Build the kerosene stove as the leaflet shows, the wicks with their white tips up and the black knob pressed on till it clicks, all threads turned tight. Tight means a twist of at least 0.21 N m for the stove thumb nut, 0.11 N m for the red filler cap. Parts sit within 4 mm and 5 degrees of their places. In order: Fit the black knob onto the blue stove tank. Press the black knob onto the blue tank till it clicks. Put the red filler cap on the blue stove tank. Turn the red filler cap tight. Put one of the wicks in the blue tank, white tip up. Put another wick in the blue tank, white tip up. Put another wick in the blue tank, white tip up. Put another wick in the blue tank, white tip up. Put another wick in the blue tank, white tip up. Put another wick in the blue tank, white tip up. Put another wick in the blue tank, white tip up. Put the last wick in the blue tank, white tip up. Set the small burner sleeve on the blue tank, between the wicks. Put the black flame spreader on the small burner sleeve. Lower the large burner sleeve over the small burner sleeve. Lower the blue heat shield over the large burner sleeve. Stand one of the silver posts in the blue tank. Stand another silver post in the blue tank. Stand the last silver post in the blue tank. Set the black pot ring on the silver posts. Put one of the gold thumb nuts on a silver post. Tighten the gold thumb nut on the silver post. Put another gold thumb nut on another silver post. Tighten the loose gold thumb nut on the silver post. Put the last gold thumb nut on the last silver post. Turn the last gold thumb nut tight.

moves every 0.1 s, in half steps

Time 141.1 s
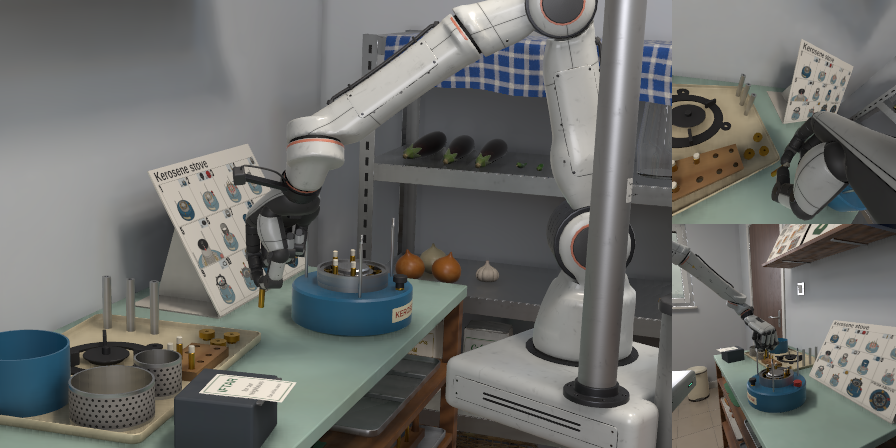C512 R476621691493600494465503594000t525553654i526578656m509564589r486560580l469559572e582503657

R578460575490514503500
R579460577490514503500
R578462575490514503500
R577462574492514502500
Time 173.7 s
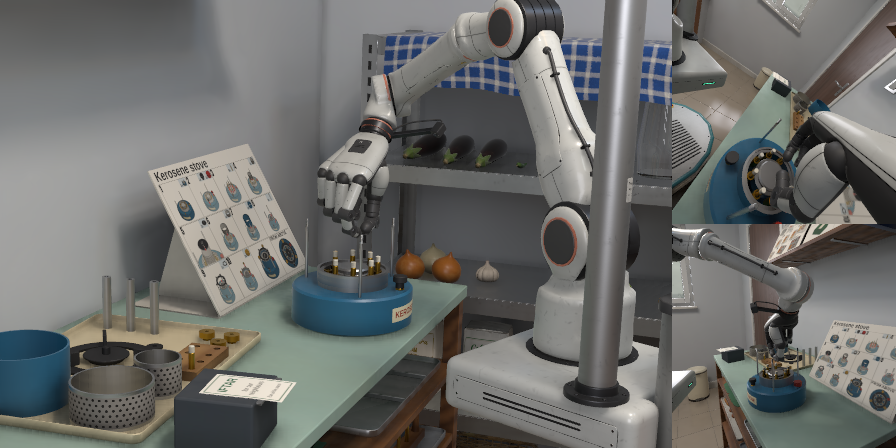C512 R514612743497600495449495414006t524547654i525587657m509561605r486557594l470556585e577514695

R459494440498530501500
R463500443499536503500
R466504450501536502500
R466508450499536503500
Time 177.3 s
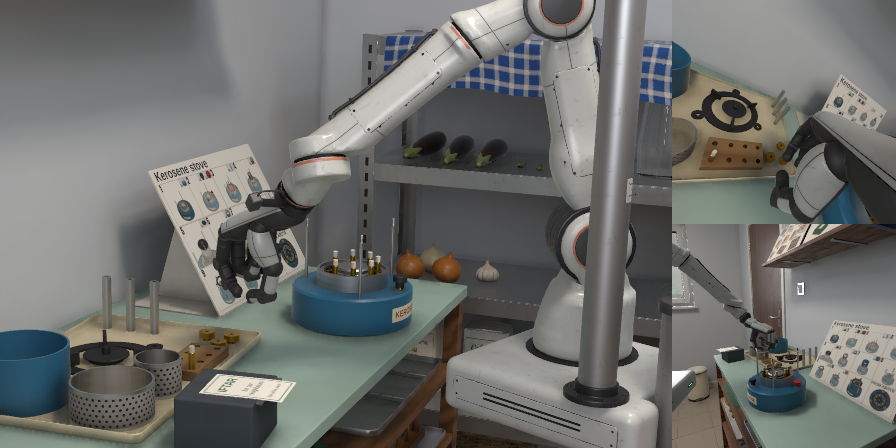C512 R466626679496600504434494575006t524547654i525587657m509561605r486557594l470556585e581503656

R468510453500536500500
R468510453499536498500
R466512454499534498500
R465512453500534500500
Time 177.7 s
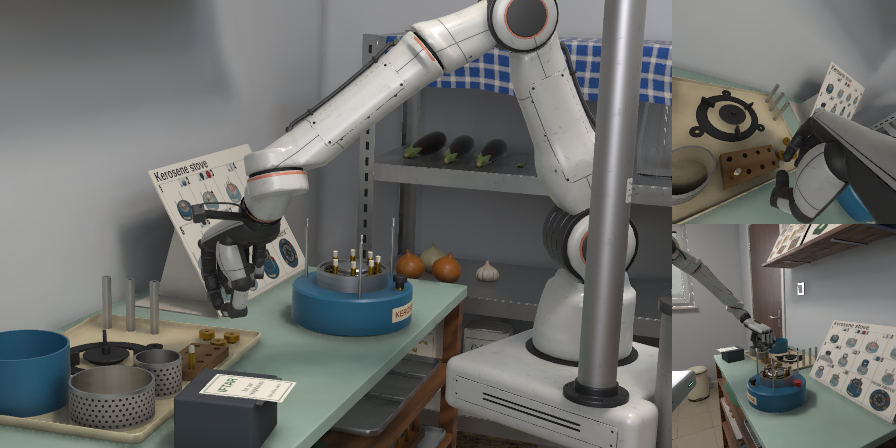C512 R458628669497600506458494590006t524547654i525587657m509561605r486557594l470556585e567508651

R463514449500534500500
R463520449499532498500
R469524455499526498500
R479524470
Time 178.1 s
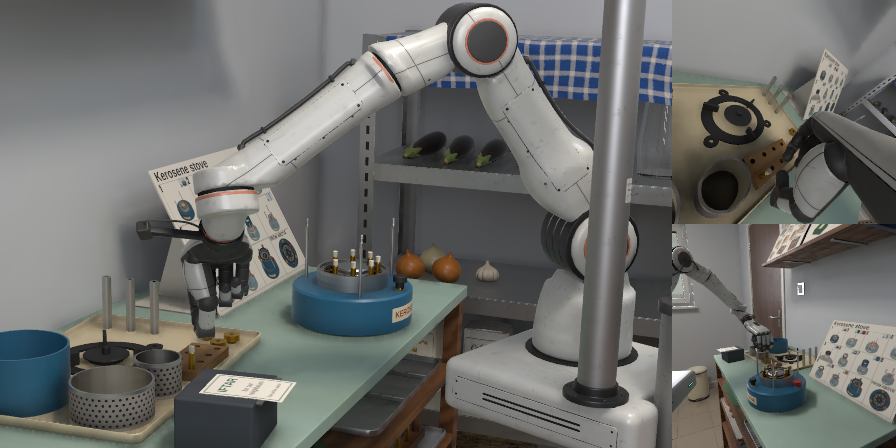C512 R451633658499600507478493597006t524547654i525587657m509561605r486557594l470556585e551517644

R490518485
R498508496498500501500
hold
hold
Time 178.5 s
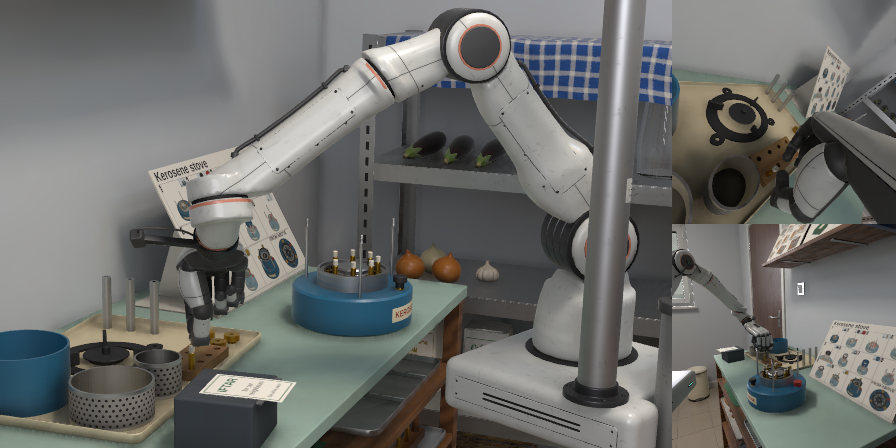C512 R450635657499600506479494598006t524547654i525587657m509561605r486557594l470556585e549519643

hold
hold
R496512502
R491526504
R493532504
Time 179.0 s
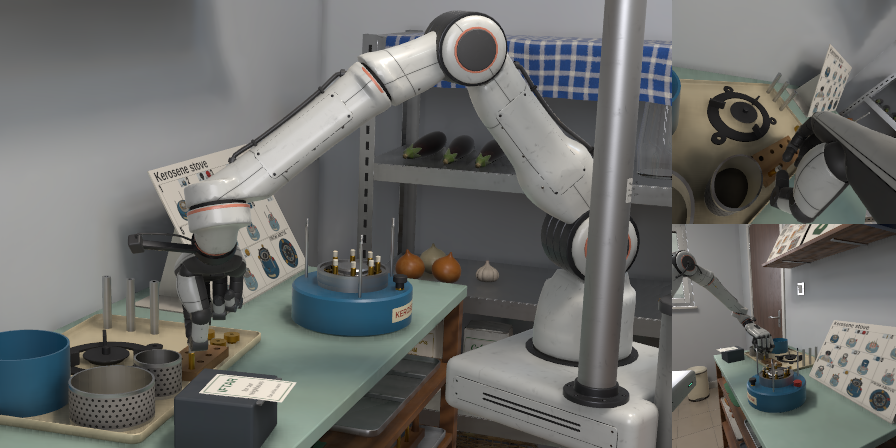C512 R449638658499600506479494598006t524547654i525587657m509561605r486557594l470556585e547520643

R498526501
R503514501
hold
hold
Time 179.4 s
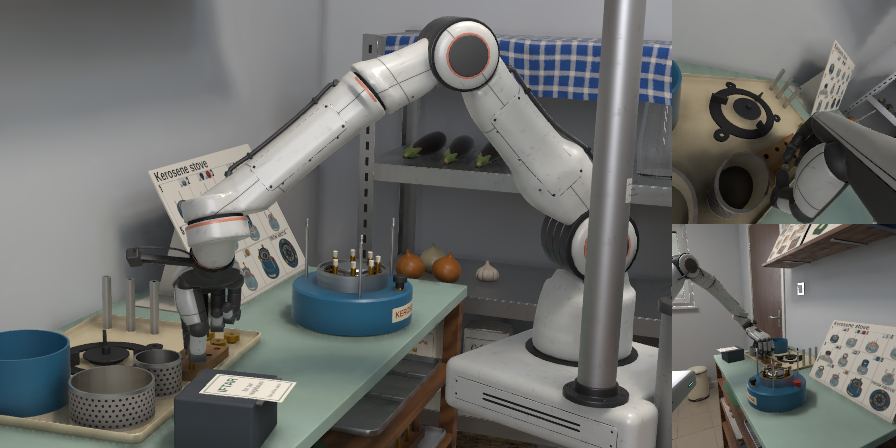C512 R448642658499600506479494597006t524547654i525587657m509561605r486557594l470556585e545521643

hold
R502500499t500505501i501495500
R502500499500498500500
Rt500504500i500495500
Rt500503500i500495500
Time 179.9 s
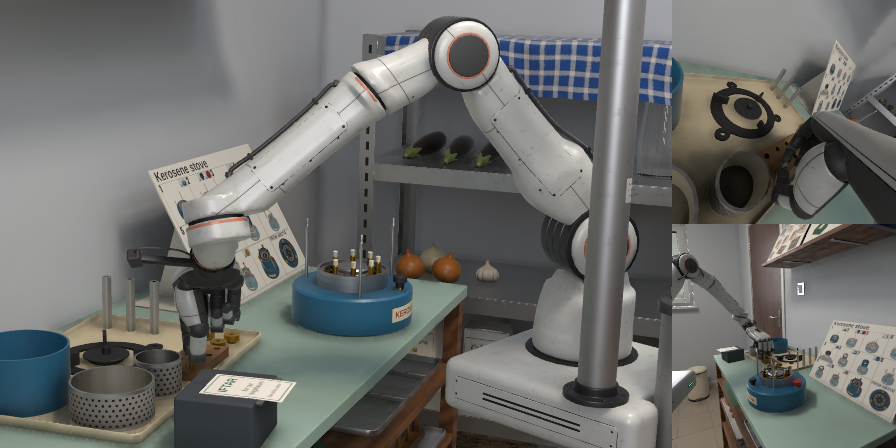C512 R448642658499600506478494597000t524551655i526582657m509561605r486557594l470556585e545521643

Rt500503500i500495500
Rt500503500i501494500
Rt500500499i500498499
Rt501503497i501496497m500500498r500500497l500500498
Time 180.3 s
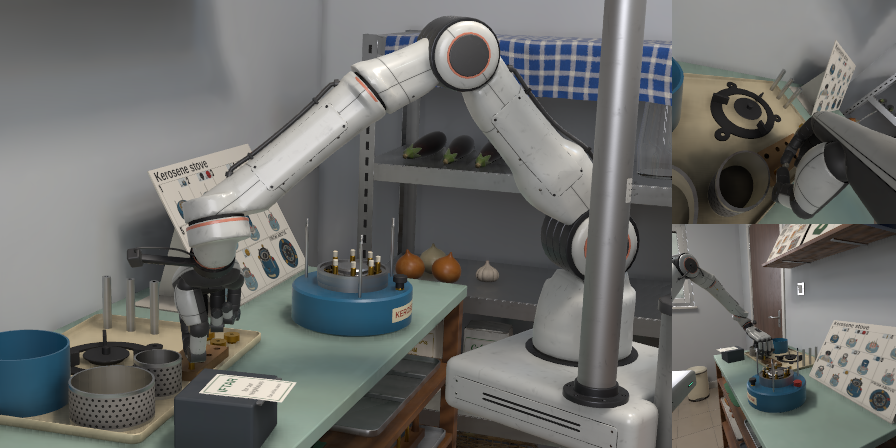C512 R448642658499600506478494597000t524552655i526579658m509561605r486557594l470556585e545521643

Rt501506496i501494495m500500495r500500496l501500496
Rr500500496l501501496
Rt501507497i501493497m500500495r500500496l501501496
Rm500500496r500500496l501501496
